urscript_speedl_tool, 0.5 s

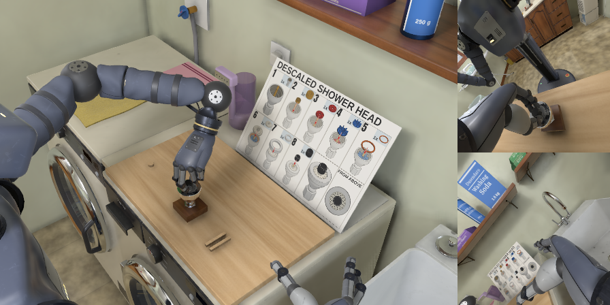R 134 615 454, -8 10 99, 100 7 7, 96, tips 15 -12 123, 21 106 124, 4 106 125, -13 107 122, -28 104 102. L -95 811 850, 1 100 -1, 54 1 84, 13, tips 17 -33 124, 24 -61 125, 6 -60 125, -10 -43 56, -22 -42 51. Camera 930, 0 64 76, 100 0 0

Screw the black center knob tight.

speedl(in_tool([0.000, 0.000, 0.000, 0.00, 0.00, 0.00]), a=5) # right
rq_move(0) # right
set_thumb([0.000, 0.000, 0.000]) # right
set_index([0.000, 0.000, 0.000]) # right
set_middle([0.000, 0.000, 0.000]) # right
set_ring([0.000, 0.000, 0.000]) # right
set_little([0.000, 0.000, 0.000]) # right
speedl(in_tool([0.000, 0.001, -0.002, 0.01, -0.01, 0.24]), a=5) # left
rq_move(255) # left
set_thumb([-0.002, 0.000, 0.000]) # left
set_index([0.000, 0.002, 0.000]) # left
set_middle([0.000, 0.000, 0.000]) # left
set_ring([0.000, 0.000, 0.000]) # left
set_little([0.000, 0.000, 0.000]) # left
